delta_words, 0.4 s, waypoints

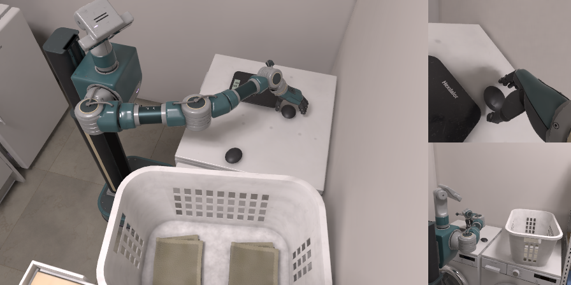R 305 1163 972, 1 100 -3, 100 -1 6, 82, tips 15 -1 125, 20 96 127, 4 96 125, -12 96 122, -28 97 106. Camera 1194, 0 82 57, 100 0 0

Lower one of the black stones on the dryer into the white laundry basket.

R left 1 down 11 tipaway 0 close 2t500506501i500505499m500498500r500500500l500502499
